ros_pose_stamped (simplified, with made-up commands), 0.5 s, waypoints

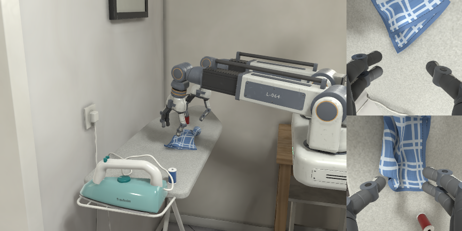R 576 -264 974, 24 11 -97, 97 5 24, 50, tips 0 -34 145, 12 33 147, -12 33 147. L 615 -35 983, 21 -15 -96, -82 51 -26, 60, tips 0 39 146, 12 -38 147, -12 -38 146. Camera 209 1355 1451, 27 -92 -28, -96 -28 0
right_pose: {position: {x: 0.5758, y: -0.2642, z: 0.9743}, orientation: {x: 0.678, y: 0.723, z: 0.122, w: 0.048}}
right_gripper: {position: 0.0498}
right_thumb: {thumb_x: 0.0000, thumb_y: -0.0342, thumb_z: 0.1454}
right_index: {index_x: 0.0115, index_y: 0.0327, index_z: 0.1468}
right_middle: {middle_x: -0.0115, middle_y: 0.0327, middle_z: 0.1469}
left_pose: {position: {x: 0.6153, y: -0.0354, z: 0.9832}, orientation: {x: -0.478, y: 0.868, z: -0.120, w: 0.056}}
left_gripper: {position: 0.0598}
left_thumb: {thumb_x: 0.0000, thumb_y: 0.0391, thumb_z: 0.1458}
left_index: {index_x: 0.0115, index_y: -0.0378, index_z: 0.1466}
left_middle: {middle_x: -0.0115, middle_y: -0.0378, middle_z: 0.1464}

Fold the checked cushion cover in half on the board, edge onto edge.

right_pose: {position: {x: 0.5863, y: -0.2730, z: 0.9794}, orientation: {x: 0.524, y: 0.838, z: 0.143, w: 0.041}}
right_gripper: {position: 0.0629}
right_thumb: {thumb_x: 0.0000, thumb_y: -0.0400, thumb_z: 0.1454}
right_index: {index_x: 0.0115, index_y: 0.0392, index_z: 0.1468}
right_middle: {middle_x: -0.0115, middle_y: 0.0391, middle_z: 0.1469}
left_pose: {position: {x: 0.6148, y: -0.0456, z: 0.9834}, orientation: {x: -0.364, y: 0.920, z: -0.138, w: 0.047}}
left_gripper: {position: 0.0676}
left_thumb: {thumb_x: 0.0000, thumb_y: 0.0430, thumb_z: 0.1458}
left_index: {index_x: 0.0115, index_y: -0.0411, index_z: 0.1466}
left_middle: {middle_x: -0.0115, middle_y: -0.0412, middle_z: 0.1464}
